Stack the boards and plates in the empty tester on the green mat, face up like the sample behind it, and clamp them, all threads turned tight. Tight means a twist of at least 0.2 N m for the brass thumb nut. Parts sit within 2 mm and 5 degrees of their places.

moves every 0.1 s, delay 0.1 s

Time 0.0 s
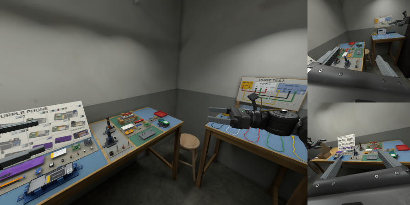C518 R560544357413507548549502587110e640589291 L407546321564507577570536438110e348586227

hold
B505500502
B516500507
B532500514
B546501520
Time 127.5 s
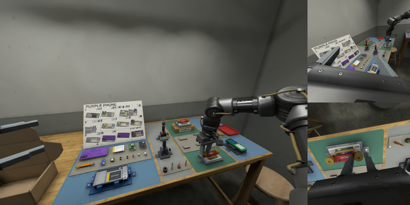C518 R572612368500600500409500459032e610522325 L407546321564507577570536438110e348586227

R500500500500436500500e498495499
R500500500500437500500
R500500500500437500500
R501500500500437500500
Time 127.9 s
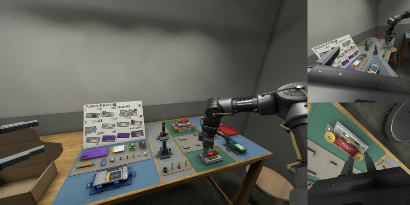C518 R572612368500600500470500405032e609520324 L407546321564507577570536438110e348586227

R500500500501436500500
R500500499501437500500
R500500499500436500500e496494499
R500500500500437500500
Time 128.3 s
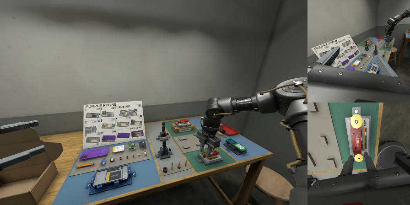C518 R572613368500600500551500414032e608516324 L407546321564507577570536438110e348586227

R500500500500437500500
R500500500500436500500
R500500499500436500500
R500500500500436500500
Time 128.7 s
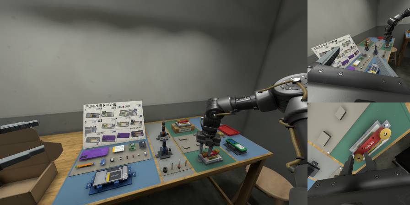C518 R572613368500600500598500479032e605514323 L407546321564507577570536438110e348586227

R500500500500436500500
R500500500500436500500e494493499
R500500500500436500500
R500500500500437501500
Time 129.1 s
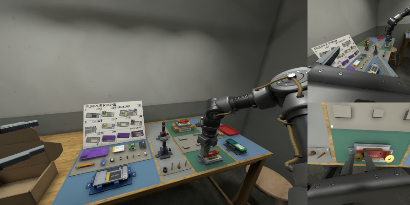C518 R572613368500600500581500559032e602510323 L407546321564507577570536438110e348586227

R500499500500437501500
R500499500500437500500e499498499
R500500500500437500500
R500501500500437500500
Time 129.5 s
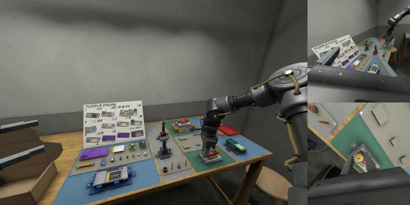C518 R572612368500600500510500599032e600507323 L407546321564507577570536438110e348586227

R501500500500436500500
R500499500500443500487e494493499
R500499500500483500500
R500500500500527500500
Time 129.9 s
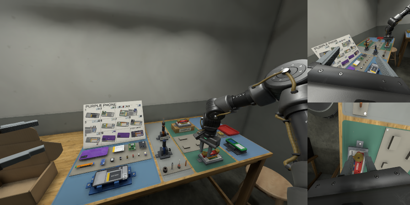C518 R572612368500600500435500576032e598505323 L407546321564507577570536438110e348586227

R501501500500556500500
R500501500500563500500
R500501500500564500500
R500501500500565500493
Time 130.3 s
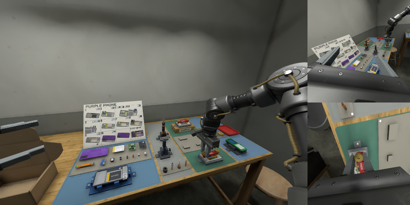C518 R572612368500600500480501598024e600508323 L407546321564507577570536438110e348586227

R500501500500564500504
R500501500500564500500
R500501500500564500500
R500501500500564500500
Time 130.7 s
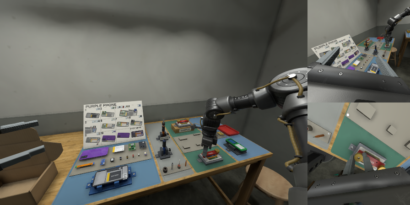C518 R572613368500600499560501580024e603511323 L407546321564507577570536438110e348586227

R500501500500564500500e510512501
R500501500500563500500
R500501500500564500500
R500501500500564500500
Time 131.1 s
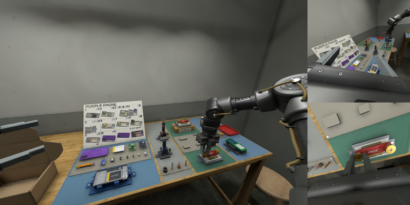C518 R572612368500600500600500510024e606515324 L407546321564507577570536438110e348586227

R500501500500564500500
R500501500500564500500
R500501500500564500500
R500500500500563500500e505509502
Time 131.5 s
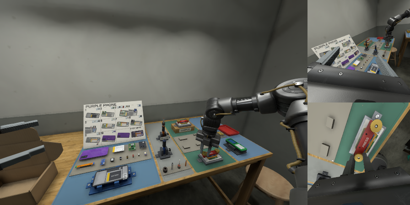C518 R572613368500600500573500432024e608517324 L407546321564507577570536438110e348586227

R500500500500563500500
R500500500500563500500
R500500500500564500500
R500500500500564500500
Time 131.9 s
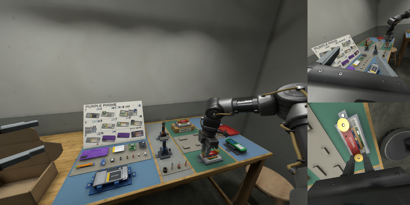C518 R572613368500600500500500400024e610521324 L407546321564507577570536438110e348586227

R500500500500564500500e503509502
R500500500500563500500e501504501
R500500500500564500500
R500500500500564500500
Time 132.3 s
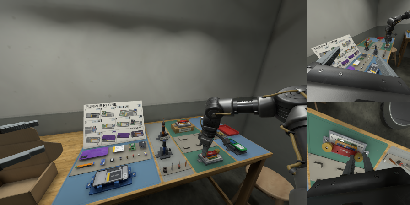C518 R572613368500600500426500433024e611523325 L407546321564507577570536438110e348586227

R500500500500564500500
R500500500500560500500
R500500500500541500500
hold
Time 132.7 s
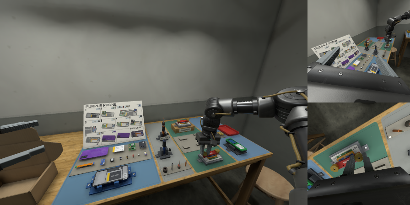C518 R572613368500600500400500509024e611524325 L407546321564507577570536438110e348586227

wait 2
R500500500500500500500
hold
R500500500500488500510
R500500500500467500508
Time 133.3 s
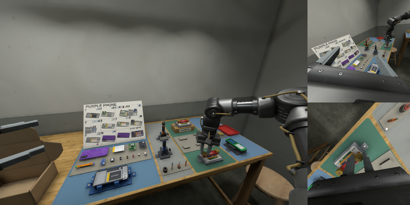C518 R572613368500600500403500525024e611524325 L407546321564507577570536438110e348586227

R500500500500448500500
R500500500500440500500
R500500500500439500500
R500500500500439500500
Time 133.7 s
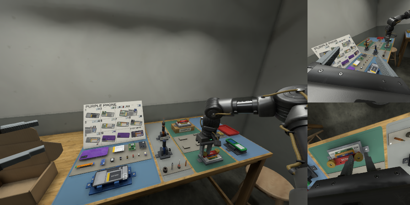C518 R572613368500600500405500470032e610522325 L407546321564507577570536438110e348586227

R500500500500439500500
R500500500500439500500
R500500500500440500500e498496499
R500500500500439500500
